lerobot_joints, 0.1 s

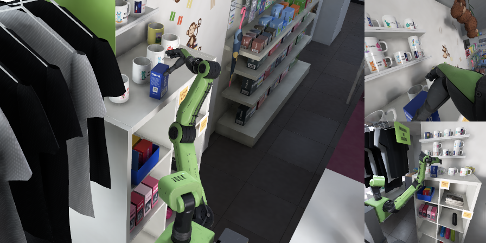R joints 131 33 59 -111 32, 438 -487 1657, 80 22 -56, 44 -85 30, 96, tips 15 -12 123, 21 106 124, 4 106 125, -13 107 122. Torso joints 705. Camera -351 883 2550, 36 -71 -60, -86 -51 9
{"j1.pos": 130.5, "j2.pos": 32.9, "j3.pos": 58.7, "j4.pos": -110.6, "j5.pos": 31.9, "grip.pos": 100, "thumb_x.pos": 14.9, "thumb_y.pos": -12.0, "thumb_z.pos": 123.1, "index_x.pos": 21.1, "index_y.pos": 105.7, "index_z.pos": 124.2, "middle_x.pos": 4.0, "middle_y.pos": 106.3, "middle_z.pos": 125.3, "ring_x.pos": -12.5, "ring_y.pos": 106.7, "ring_z.pos": 121.6, "t1.pos": 705.2}

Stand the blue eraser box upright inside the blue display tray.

{"j1.pos": 129.3, "j2.pos": 31.4, "j3.pos": 57.3, "j4.pos": -110.1, "j5.pos": 35.0, "grip.pos": 100, "thumb_x.pos": 14.9, "thumb_y.pos": -12.0, "thumb_z.pos": 123.1, "index_x.pos": 21.1, "index_y.pos": 105.6, "index_z.pos": 124.3, "middle_x.pos": 3.9, "middle_y.pos": 106.3, "middle_z.pos": 125.3, "ring_x.pos": -12.6, "ring_y.pos": 106.7, "ring_z.pos": 121.6, "t1.pos": 705.2}
